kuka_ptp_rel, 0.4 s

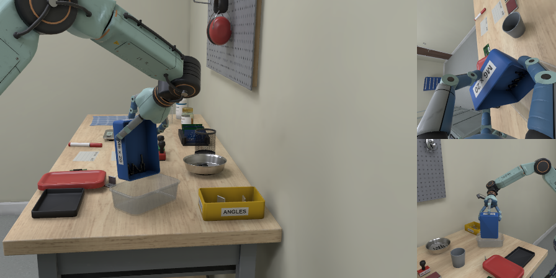R joints 11 29 83 61 75 64, 574 96 1122, 15 82 -56, -10 -55 -83, 88, tips 0 -18 146, 61 35 147, -59 33 147. Torso joints 276. Camera -206 -718 1359, 79 57 -24, 59 -81 3

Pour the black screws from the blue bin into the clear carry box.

PTP_REL {A1 6.05, A2 5.19, A3 1.16, A4 9.69, A5 9.72, A6 -9.66}
GRIP(73.0)
